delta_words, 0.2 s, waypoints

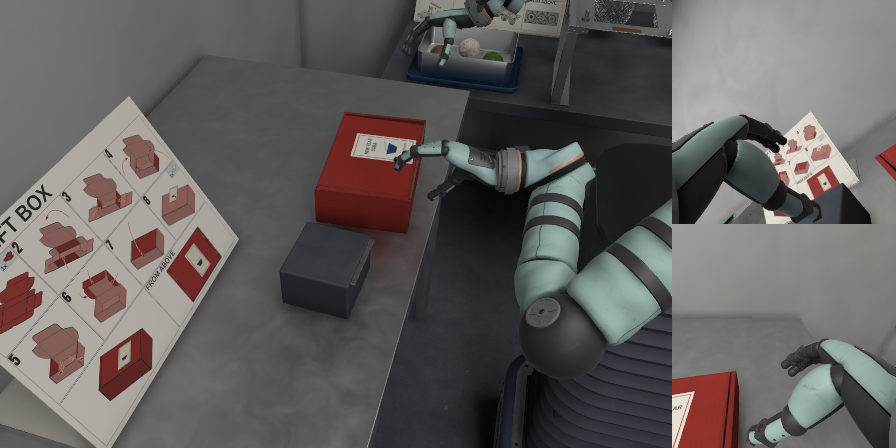R 163 573 1129, -47 76 -44, -68 0 73, 71, tips 13 -3 104, 18 81 105, 4 81 106. L 115 577 747, -76 64 14, 64 77 0, 71, tips 13 3 105, 18 -81 106, 3 -80 105. Base. Camera 1556, -1 67 75, 100 1 0

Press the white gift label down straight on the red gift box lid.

done
